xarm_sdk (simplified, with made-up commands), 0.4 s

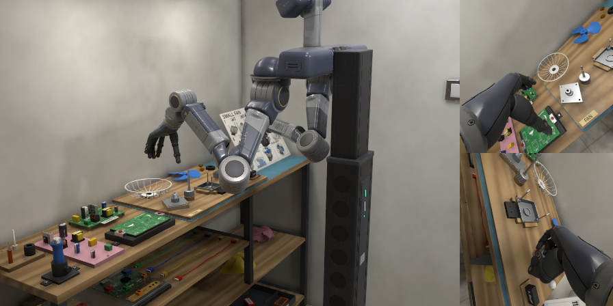R 383 -86 882, 13 -17 -98, 74 67 -1, 8, tips 18 31 106, 18 63 108, 7 44 67, -10 41 60, -22 40 55. L 410 337 1040, 0 0 -100, -98 21 0, 96, tips 15 12 123, 21 -106 124, 4 -106 125, -13 -107 122, -28 -104 102. Base. Camera -680 1646 1476, 52 -82 -24, -84 -53 -2
right.set_servo_cartesian([383.4, -85.9, 882.2, -179.2, 12.3, 132.4])
right.set_gripper_position(69)
right.move_thumb(18.1, 30.6, 106.1)
right.move_index(17.7, 62.8, 108.0)
right.move_middle(6.5, 43.9, 67.3)
right.move_ring(-9.9, 41.3, 60.2)
right.move_little(-21.6, 40.5, 54.6)
left.set_servo_cartesian([410.0, 337.3, 1039.9, 179.9, 0.0, -102.2])
left.set_gripper_position(850)
left.move_thumb(15.1, 12.0, 123.1)
left.move_index(21.1, -105.7, 124.2)
left.move_middle(4.0, -106.2, 125.3)
left.move_ring(-12.5, -106.9, 121.5)
left.move_little(-28.1, -104.4, 102.2)
base.move(0.0, 0.0, 0.0)

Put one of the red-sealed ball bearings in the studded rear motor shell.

right.set_servo_cartesian([428.5, -6.4, 910.2, -178.5, 13.1, 136.9])
right.set_gripper_position(45)
right.move_thumb(18.0, 31.6, 105.1)
right.move_index(18.7, 59.5, 106.6)
right.move_middle(6.5, 43.9, 67.4)
right.move_ring(-10.0, 41.4, 60.2)
right.move_little(-21.3, 40.4, 54.7)
left.set_servo_cartesian([410.1, 337.3, 1039.7, 179.9, 0.1, -102.2])
base.move(-0.1, 0.0, 0.0)
